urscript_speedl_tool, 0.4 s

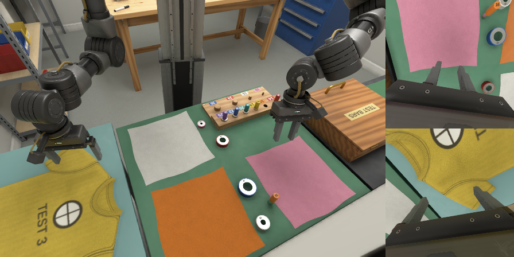R -330 528 325, 0 100 0, -99 0 -12, 110. L 307 510 403, 3 97 -26, -99 0 -12, 40. Base. Camera 1406, 2 76 65, 100 -2 0

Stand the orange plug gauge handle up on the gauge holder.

speedl(in_tool([0.000, 0.000, 0.000, 0.00, 0.00, 0.00]), a=5) # right
rq_move(0) # right
speedl(in_tool([0.142, 0.075, 0.043, 0.00, 0.00, 0.00]), a=5) # left
rq_move(159) # left
set_base([0.000, 0.000, 0.000])
